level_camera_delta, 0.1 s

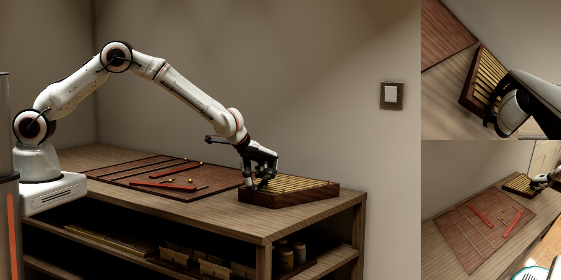R 169 545 2028, 15 98 -9, 68 -3 74, 0, tips 24 51 155, 26 80 157, 9 63 89, -14 60 80, -31 59 72. Base. Camera 1414, 0 18 98, 100 0 0

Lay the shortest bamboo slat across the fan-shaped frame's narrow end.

R500501500m500500500r500500500l501499501
